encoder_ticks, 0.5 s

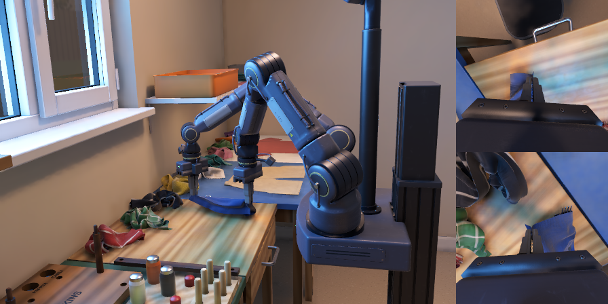R joints -4 53 5 73 -27 59 -118, 579 -153 834, 0 1 -100, -65 -76 0, 2. L joints -41 50 3 102 -24 45 41, 355 -82 839, 0 0 -100, 37 93 0, 2. Torso joints 468. Base. Camera 41 1355 1353, 25 -94 -23, -97 -25 -4
2005,2649,2102,2884,1736,2725,710,2,1578,2613,2086,3208,1775,2563,2517,2,468,0,0,2048

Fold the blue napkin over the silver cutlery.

1975,2656,2106,2871,1739,2740,736,6,1598,2575,2081,3247,1771,2558,2499,0,468,0,0,2048
